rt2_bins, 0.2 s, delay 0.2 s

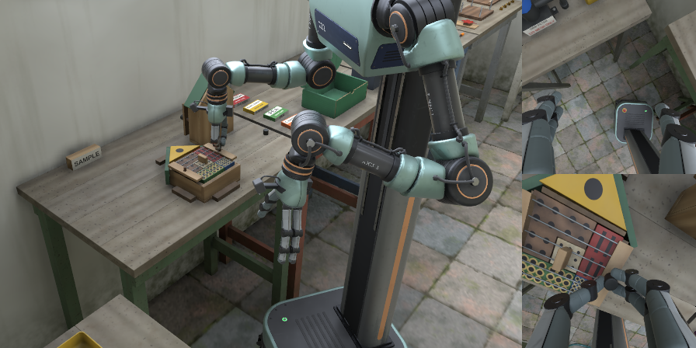R 343 -270 953, -2 -3 -100, -48 -88 3, 6, tips 0 -13 144, 12 10 145, -12 11 145. L 386 313 1079, 25 0 -97, 0 -100 0, 126, tips 0 75 145, 12 -74 147, -12 -74 147. Base. Camera 716 1097 1801, -29 -77 -56, -94 34 3

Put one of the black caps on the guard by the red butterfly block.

0 128 129 129 128 128 128 255 128 128 128 128 128 128 128 128 128 128 128 128 128 128 128 0 128 128 128 128 128 128 128 128 128 128 128 128
